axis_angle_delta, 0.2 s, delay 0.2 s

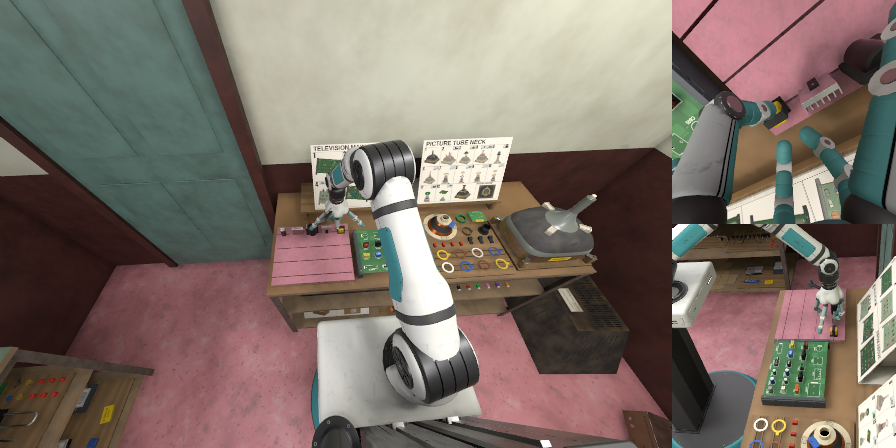R 644 130 102, 0 0 -100, 100 0 0, 36, tips 0 -26 146, 113 -37 129, 15 21 147, -15 21 146, -112 -37 129. Base. Camera 18 182 909, 61 -5 -79, -8 -100 0

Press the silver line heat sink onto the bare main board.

position: 1.4 4.6 -2.2; rotation: 0.90 -0.39 0.20 0.3; gripper: 3.6; thumb: 0.0 0.0 0.0; index: -0.1 0.1 0.0; middle: 0.0 0.0 0.0; ring: 0.0 0.0 0.0; little: 0.0 0.0 0.0
